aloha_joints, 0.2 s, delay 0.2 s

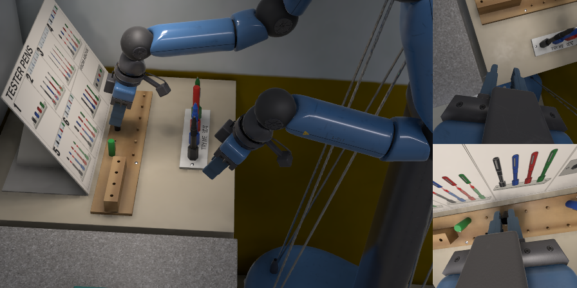R joints -15 20 69 -4 -74 15, 598 -93 905, 26 0 -97, 0 -100 0, 15. L joints -1 -29 133 12 -76 -24, 354 164 1004, 45 -22 -87, -43 -90 0, 30. Torso joints 828. Base. Camera 358 1171 1943, 0 -75 -66, -100 -4 5
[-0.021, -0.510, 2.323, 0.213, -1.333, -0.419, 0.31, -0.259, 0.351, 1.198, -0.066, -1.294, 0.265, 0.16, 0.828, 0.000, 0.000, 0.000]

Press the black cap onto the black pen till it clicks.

[-0.021, -0.511, 2.325, 0.214, -1.332, -0.420, 0.31, -0.275, 0.311, 1.347, -0.069, -1.403, 0.274, 0.00, 0.828, 0.000, 0.000, 0.000]
